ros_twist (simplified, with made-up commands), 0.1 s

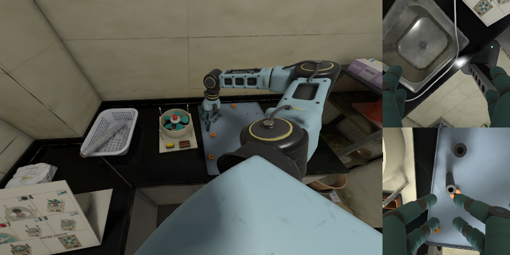R 339 -468 126, -9 6 -99, -54 -84 0, 21, tips 19 -20 130, 19 17 130, -19 17 130, -19 -17 130. L 230 391 369, 0 0 -100, 0 -100 0, 112, tips 19 66 131, 19 -66 131, -19 -66 131, -19 66 131. Base. Head -48 51. Camera 101 -57 638, 42 -46 -78, -74 -67 0

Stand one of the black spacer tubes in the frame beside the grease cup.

right_twist: {linear: {x: -0.003, y: -0.003, z: -0.015}, angular: {x: 0.00, y: 0.00, z: 0.00}}
right_gripper: {position: 0.028}
right_thumb: {thumb_x: 0.000, thumb_y: 0.000, thumb_z: 0.000}
right_index: {index_x: 0.000, index_y: 0.000, index_z: 0.000}
right_middle: {middle_x: 0.000, middle_y: 0.000, middle_z: 0.000}
right_ring: {ring_x: 0.000, ring_y: 0.000, ring_z: 0.000}
left_twist: {linear: {x: 0.000, y: 0.000, z: 0.000}, angular: {x: 0.00, y: 0.00, z: 0.00}}
left_gripper: {position: 0.112}
left_thumb: {thumb_x: 0.000, thumb_y: 0.000, thumb_z: 0.000}
left_index: {index_x: 0.000, index_y: 0.000, index_z: 0.000}
left_middle: {middle_x: 0.000, middle_y: 0.000, middle_z: 0.000}
left_ring: {ring_x: 0.000, ring_y: 0.000, ring_z: 0.000}
cmd_vel: {linear: {x: 0.000, y: 0.000}, angular: {z: 0.00}}
head: {pan: 0.00, tilt: 0.00}
